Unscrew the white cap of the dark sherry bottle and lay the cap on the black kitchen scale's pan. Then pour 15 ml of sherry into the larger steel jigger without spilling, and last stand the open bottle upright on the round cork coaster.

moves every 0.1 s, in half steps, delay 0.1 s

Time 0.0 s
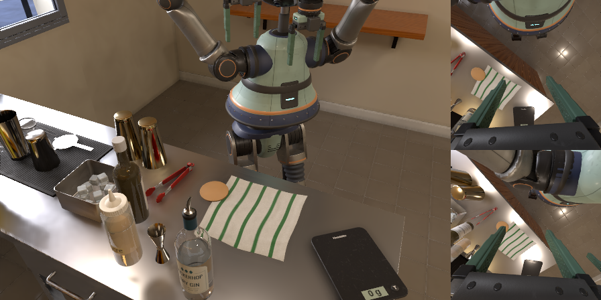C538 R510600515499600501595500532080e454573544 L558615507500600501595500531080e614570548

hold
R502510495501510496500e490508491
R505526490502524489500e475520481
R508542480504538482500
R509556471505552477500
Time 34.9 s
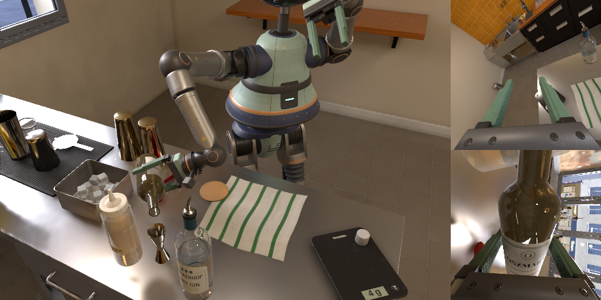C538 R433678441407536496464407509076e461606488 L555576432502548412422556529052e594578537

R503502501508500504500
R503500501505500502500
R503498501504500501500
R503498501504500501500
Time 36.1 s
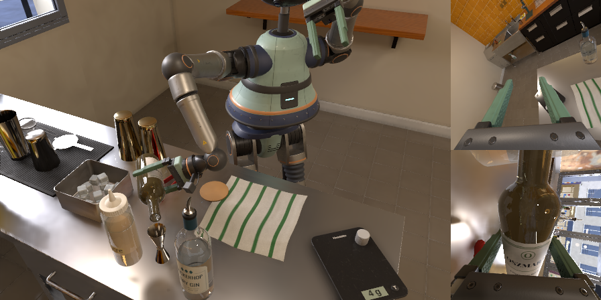C538 R433679441406535498465406505076e462608486 L555576432502548412422556529052e594578537

hold
hold
hold
hold
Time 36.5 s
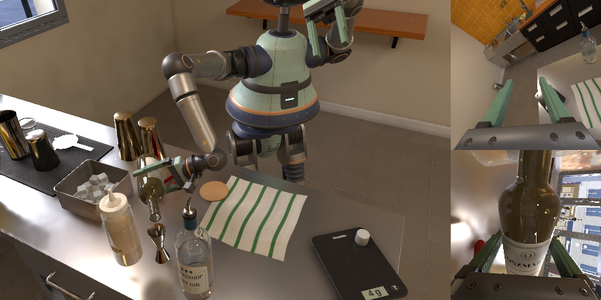C538 R433679441406535498465406505076e462608486 L555576432502548412422556529052e594578537

hold
hold
hold
hold
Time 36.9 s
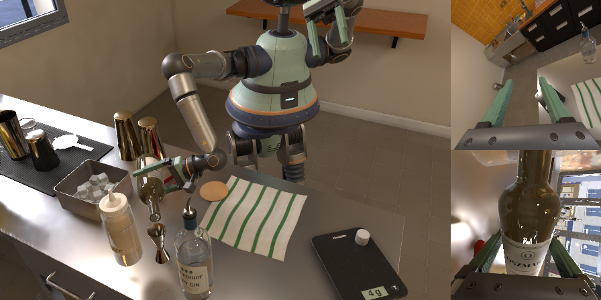C538 R433679441406535498465406505076e462608486 L555576432502548412422556529052e594578537

hold
hold
hold
hold
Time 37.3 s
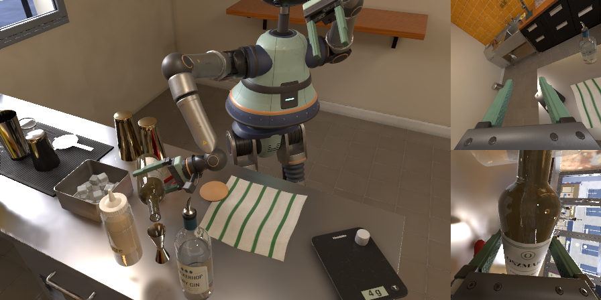C538 R433679441406535498465406505076e462608486 L555576432502548412422556529052e594578537

hold
hold
hold
hold
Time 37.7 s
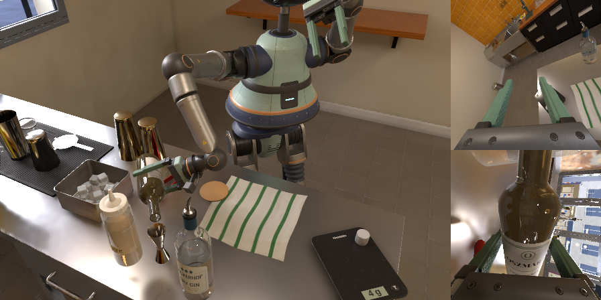C538 R433679441406535498465406505076e462608486 L555576432502548412422556529052e594578537

hold
hold
hold
hold
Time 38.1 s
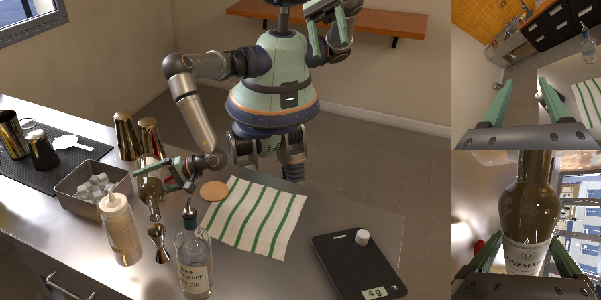C538 R433679441406535498465406505076e462608486 L555576432502548412422556529052e594578537

hold
hold
hold
hold
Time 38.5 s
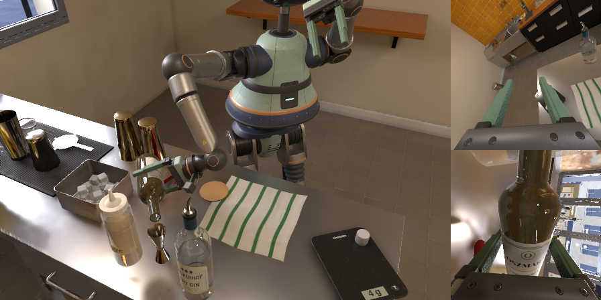C538 R433679441406535498465406505076e462608486 L555576432502548412422556529052e594578537

hold
hold
hold
hold
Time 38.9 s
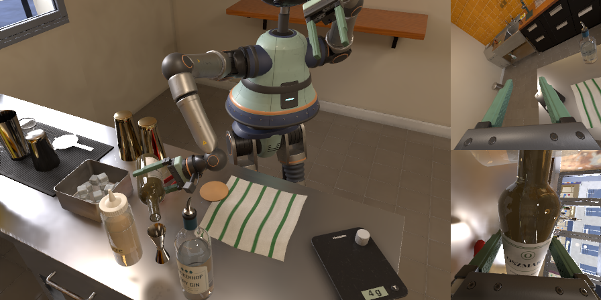C538 R433679441406535498465406505076e462608486 L555576432502548412422556529052e594578537

hold
hold
hold
hold
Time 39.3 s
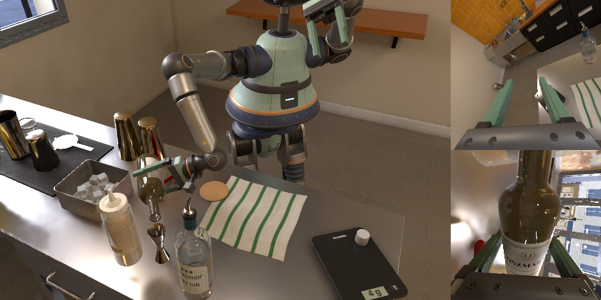C538 R433679441406535498465406505076e462608486 L555576432502548412422556529052e594578537

hold
hold
hold
hold
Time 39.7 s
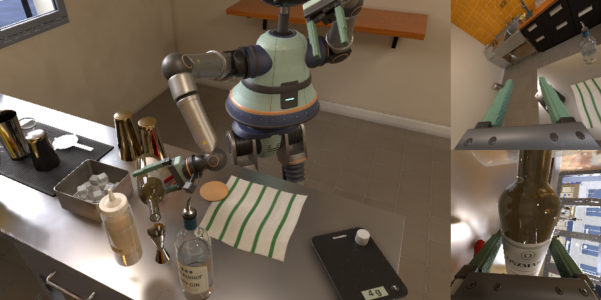C538 R433679441406535498465406505076e462608486 L555576432502548412422556529052e594578537

hold
hold
hold
hold
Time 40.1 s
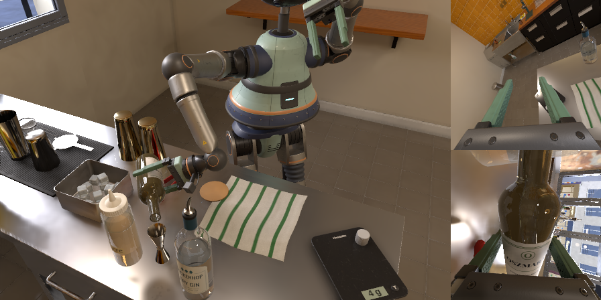C538 R433679441406535498465406505076e462608486 L555576432502548412422556529052e594578537

hold
hold
hold
hold
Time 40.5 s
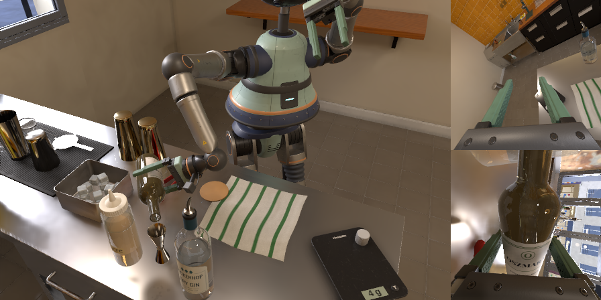C538 R433679441406535498465406505076e462608486 L555576432502548412422556529052e594578537

hold
hold
hold
hold
